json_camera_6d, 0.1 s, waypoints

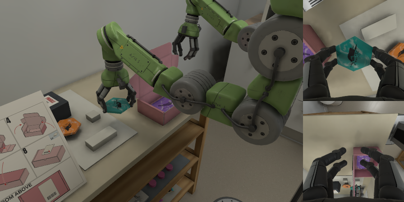R 150 -215 1096, -18 90 40, 75 39 -54, 34, tips 18 -25 146, 18 25 146, -18 25 147, -18 -25 146. L -127 11 859, -2 82 57, -92 21 -33, 81, tips 18 50 147, 18 -47 147, -18 -47 147, -18 50 146. Base. Camera 603, 1 -82 -57
{"right": {"position": [0.150, -0.215, 1.096], "rotation": [0.643, -0.206, 0.737, 0.745, 0.390, -0.541], "gripper": 0.034, "thumb": [0.018, -0.025, 0.146], "index": [0.018, 0.025, 0.146], "middle": [-0.018, 0.025, 0.147], "ring": [-0.018, -0.025, 0.146]}, "left": {"position": [-0.127, 0.011, 0.859], "rotation": [0.391, 0.530, -0.752, -0.920, 0.207, -0.332], "gripper": 0.081, "thumb": [0.018, 0.050, 0.147], "index": [0.018, -0.047, 0.147], "middle": [-0.018, -0.047, 0.147], "ring": [-0.018, 0.050, 0.146]}, "base": [0.000, 0.000, 0.000]}

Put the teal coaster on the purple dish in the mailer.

{"right": {"position": [0.150, -0.215, 1.096], "rotation": [0.653, -0.206, 0.729, 0.736, 0.399, -0.546], "gripper": 0.034, "thumb": [0.018, -0.024, 0.146], "index": [0.018, 0.025, 0.146], "middle": [-0.018, 0.025, 0.147], "ring": [-0.018, -0.025, 0.146]}, "left": {"position": [-0.102, 0.018, 0.852], "rotation": [0.591, 0.467, -0.658, -0.806, 0.326, -0.494], "gripper": 0.066, "thumb": [0.018, 0.036, 0.146], "index": [0.018, -0.023, 0.144], "middle": [-0.018, -0.022, 0.144], "ring": [-0.018, 0.020, 0.143]}, "base": [0.000, 0.000, 0.000]}
